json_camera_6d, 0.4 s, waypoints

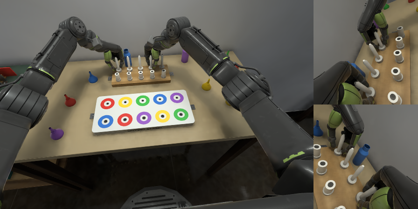R -25 -183 693, -9 66 75, -66 -60 45, 7, tips 15 32 125, 15 63 126, 6 44 74, -10 40 66, -21 39 60. L -177 -170 681, 8 66 74, -69 57 -43, 10, tips 15 -29 124, 16 -64 125, 6 -43 74, -10 -40 66, -21 -39 60. Base. Camera 484, 0 -60 -80
{"right": {"position": [-0.025, -0.183, 0.693], "rotation": [-0.746, 0.454, -0.487, -0.661, -0.600, 0.452], "gripper": 0.007, "thumb": [0.015, 0.032, 0.125], "index": [0.015, 0.063, 0.126], "middle": [0.006, 0.044, 0.074], "ring": [-0.010, 0.040, 0.066], "little": [-0.021, 0.039, 0.060]}, "left": {"position": [-0.177, -0.170, 0.681], "rotation": [0.716, 0.479, -0.508, -0.693, 0.575, -0.435], "gripper": 0.010, "thumb": [0.015, -0.029, 0.124], "index": [0.016, -0.064, 0.125], "middle": [0.006, -0.043, 0.074], "ring": [-0.010, -0.040, 0.066], "little": [-0.021, -0.039, 0.060]}, "base": [0.000, 0.000, 0.000]}

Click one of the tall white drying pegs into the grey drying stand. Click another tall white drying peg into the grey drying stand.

{"right": {"position": [-0.025, -0.183, 0.695], "rotation": [-0.746, 0.454, -0.487, -0.660, -0.601, 0.451], "gripper": 0.000, "thumb": [0.015, 0.040, 0.124], "index": [0.016, 0.054, 0.125], "middle": [0.006, 0.044, 0.074], "ring": [-0.010, 0.040, 0.066], "little": [-0.021, 0.038, 0.060]}, "left": {"position": [-0.176, -0.169, 0.682], "rotation": [0.716, 0.475, -0.512, -0.693, 0.571, -0.440], "gripper": 0.002, "thumb": [0.015, -0.034, 0.124], "index": [0.017, -0.056, 0.125], "middle": [0.006, -0.044, 0.074], "ring": [-0.010, -0.040, 0.066], "little": [-0.021, -0.040, 0.059]}, "base": [0.000, -0.001, 0.001]}
